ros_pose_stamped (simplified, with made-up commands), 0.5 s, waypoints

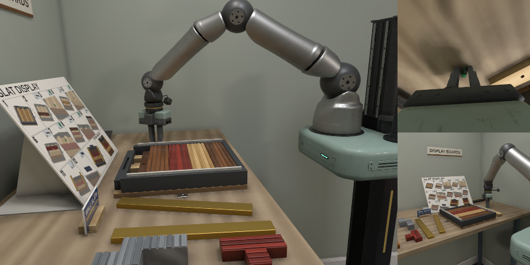R 631 -183 862, 0 0 -100, -85 52 0, 21. Base. Camera 598 884 1150, -11 -97 -23, -99 12 -3
pose: {position: {x: 0.6307, y: -0.1835, z: 0.8621}, orientation: {x: 0.489, y: -0.872, z: 0.000, w: 0.003}}
gripper: {position: 0.0205}
base: {forward: 0.0000, left: 0.0000, turn_left: 0.000}

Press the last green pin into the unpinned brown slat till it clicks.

pose: {position: {x: 0.6332, y: -0.1798, z: 0.8641}, orientation: {x: 0.458, y: -0.881, z: 0.044, w: 0.109}}
base: {forward: 0.0000, left: 0.0006, turn_left: 0.000}
